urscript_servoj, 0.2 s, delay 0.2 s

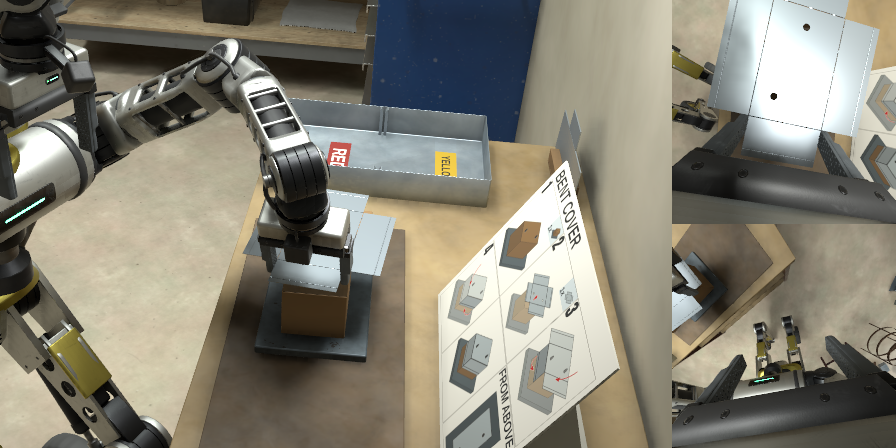R joints 166 17 -124 69 -24 115 -135, 318 -124 374, 0 0 -100, 0 -100 0, 110. L joints 125 8 -121 60 -59 106 -31, 501 135 142, -10 33 -94, 95 31 1, 92. Torso joints 232. Base. Camera 994 -711 891, -39 73 -57, 86 50 5
servoj([2.8917, 0.3035, -2.1595, 1.2056, -0.4184, 2.0115, -2.3642]) # right
rq_move(0) # right
servoj([2.1871, 0.1456, -2.1050, 1.0547, -1.0238, 1.8554, -0.5428]) # left
rq_move(41) # left
set_torso([0.232])
set_base([0.000, 0.000, 0.0000])

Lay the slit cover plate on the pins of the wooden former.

servoj([2.8918, 0.3048, -2.1597, 1.2070, -0.4179, 2.0109, -2.3639]) # right
servoj([2.1126, 0.0695, -2.1227, 0.9084, -1.0167, 1.8677, -0.4776]) # left
rq_move(63) # left
set_base([0.000, 0.000, 0.0001])
